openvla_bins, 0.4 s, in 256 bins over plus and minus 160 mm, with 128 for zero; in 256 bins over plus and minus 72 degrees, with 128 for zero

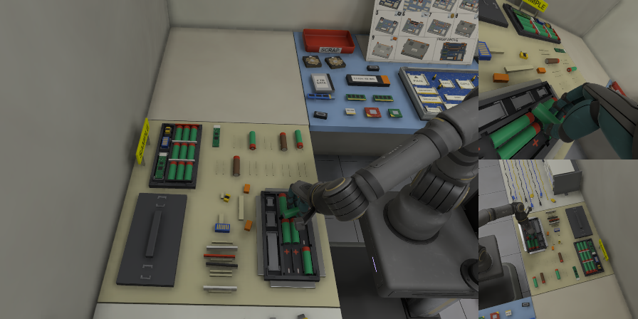R 137 119 817, -4 65 76, -33 -73 60, 14, tips 13 25 105, 21 51 106, 5 51 105. Base. Camera 1558, 4 -64 -76

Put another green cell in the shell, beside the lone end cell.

128 163 98 130 85 77 2 128 128 128 128 128 128 128 128 128 128 128 128
